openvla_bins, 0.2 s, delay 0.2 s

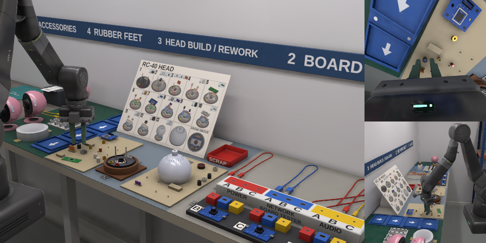R -362 65 1511, -1 95 32, 100 2 -2, 24. Base. Camera 596, 1 -95 -33

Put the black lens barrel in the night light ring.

129 130 129 128 128 128 56 128 128 128
